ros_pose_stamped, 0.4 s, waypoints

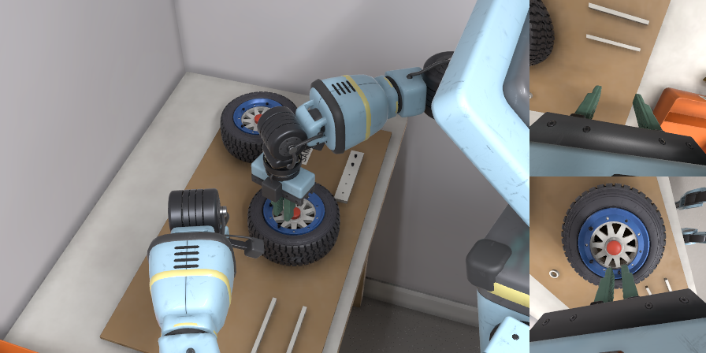R 540 9 112, 0 1 -100, -100 -5 0, 14. L 515 246 148, 0 0 -100, -33 94 1, 57. Base. Camera 43 627 1078, 45 -51 -74, -78 -63 -4
right_pose: {position: {x: 0.5404, y: 0.0088, z: 0.1121}, orientation: {x: -0.724, y: 0.690, z: 0.000, w: 0.004}}
right_gripper: {position: 0.0143}
left_pose: {position: {x: 0.5149, y: 0.2456, z: 0.1479}, orientation: {x: 0.168, y: -0.986, z: -0.003, w: 0.002}}
left_gripper: {position: 0.0567}
base: {forward: 0.0000, left: 0.0000, turn_left: 0.000}

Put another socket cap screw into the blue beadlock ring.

right_pose: {position: {x: 0.5443, y: -0.1118, z: 0.1226}, orientation: {x: -0.853, y: 0.522, z: 0.000, w: 0.006}}
left_pose: {position: {x: 0.5150, y: 0.2449, z: 0.1481}, orientation: {x: 0.168, y: -0.986, z: -0.003, w: 0.002}}
base: {forward: -0.0001, left: -0.0001, turn_left: 0.000}
